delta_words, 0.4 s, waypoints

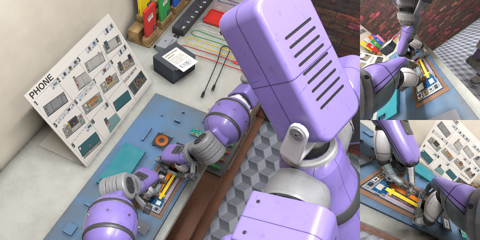R -23 1039 630, 0 100 0, -85 0 52, 16, tips 17 25 107, 17 69 108, 6 44 64, -10 42 57. L -91 1028 544, 0 100 -1, -46 -1 -89, 0, tips 33 -78 94, 29 -110 121, 5 -40 64, -10 -38 59. Base. Camera 1057, 0 78 63, 100 0 0

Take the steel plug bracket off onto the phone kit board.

R up 2 tipaway 0 close 15t501511495i502488495m500501498r500501498 L down 6 near 1 tipnear 1 tipleft 1t500499500i499502501m500500500r500500500 B500500500
